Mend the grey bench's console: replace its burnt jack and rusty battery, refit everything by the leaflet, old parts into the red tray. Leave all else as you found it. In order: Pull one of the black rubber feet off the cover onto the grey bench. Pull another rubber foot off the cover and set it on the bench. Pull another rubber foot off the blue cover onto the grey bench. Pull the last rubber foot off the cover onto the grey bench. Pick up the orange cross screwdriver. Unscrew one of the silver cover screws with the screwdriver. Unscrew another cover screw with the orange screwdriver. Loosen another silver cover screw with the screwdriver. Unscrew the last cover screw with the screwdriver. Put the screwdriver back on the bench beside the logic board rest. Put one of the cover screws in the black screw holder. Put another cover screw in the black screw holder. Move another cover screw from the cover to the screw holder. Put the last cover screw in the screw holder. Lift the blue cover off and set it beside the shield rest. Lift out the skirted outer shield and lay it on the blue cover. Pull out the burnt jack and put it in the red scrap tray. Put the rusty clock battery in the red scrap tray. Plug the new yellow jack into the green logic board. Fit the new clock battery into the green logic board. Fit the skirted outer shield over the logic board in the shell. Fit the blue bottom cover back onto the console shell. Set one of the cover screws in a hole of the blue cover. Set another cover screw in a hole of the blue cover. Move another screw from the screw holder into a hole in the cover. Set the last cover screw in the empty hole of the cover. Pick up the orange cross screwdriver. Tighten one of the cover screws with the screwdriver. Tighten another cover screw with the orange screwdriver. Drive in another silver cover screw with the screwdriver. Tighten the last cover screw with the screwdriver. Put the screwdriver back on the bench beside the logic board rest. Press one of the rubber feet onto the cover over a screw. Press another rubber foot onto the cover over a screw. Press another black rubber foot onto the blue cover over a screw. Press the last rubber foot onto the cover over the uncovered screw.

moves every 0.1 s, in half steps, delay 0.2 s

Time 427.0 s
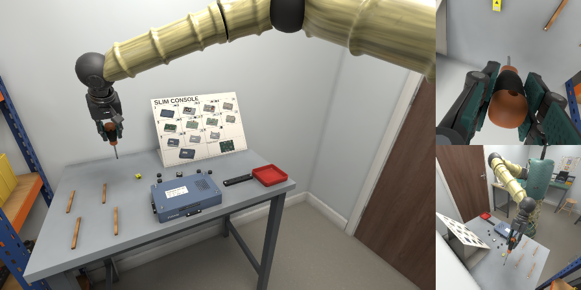C526 R407567408475584548411500454031e534480382

R502558501
R501542498
R500524496
R501510498
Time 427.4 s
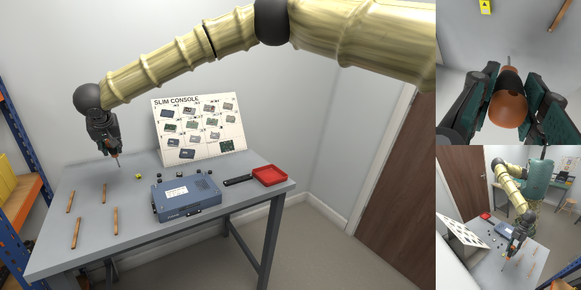C526 R405580409476582552409500458031e530486381

hold
hold
R501502498498500499506
R503506495
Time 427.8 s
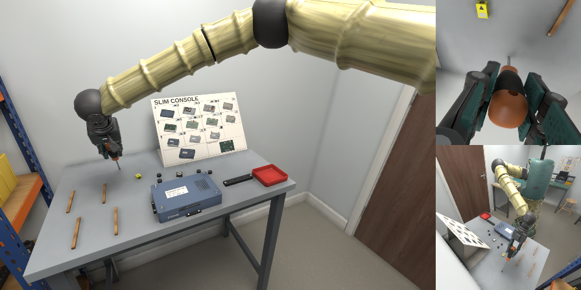C526 R405581408476582552409500458031e529486381

R508518481496500498500
R514530469493500496500
R516540466488500493500
R515544467486502492500
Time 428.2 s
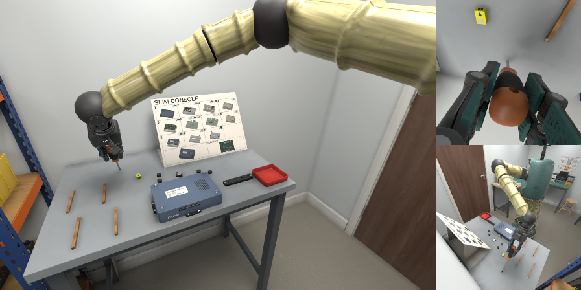C526 R407584405476583551409500458032e530487381

R515548467483502493500
R514550469481500492500
R511550474482500491500
R509550480482500491500
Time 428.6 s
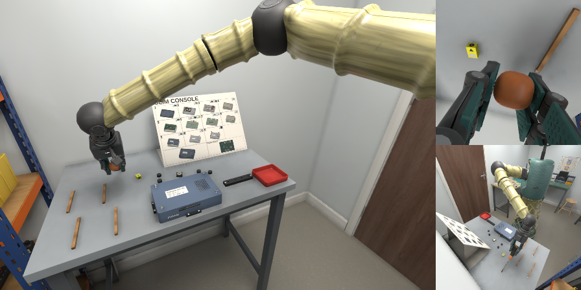C526 R410594398481589541409500458031e530492382

R507552483480500491500
R506548489480500491500
R504542493480500491500
R503534495481500492500
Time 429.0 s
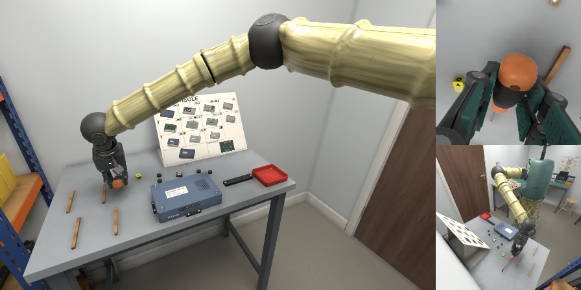C526 R412605395487595529409500458031e528500383

R500522496486500492500
R501514498489500494519
hold
hold
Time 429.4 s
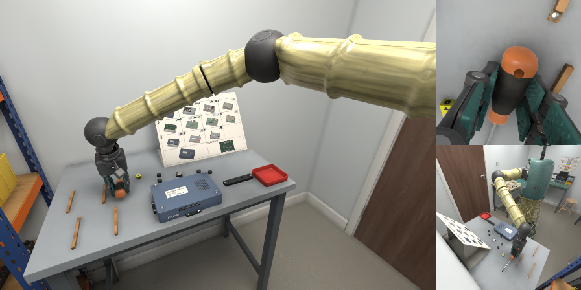C526 R412610394492598519409500458036e527506383

hold
hold
hold
R500488500
R500474500
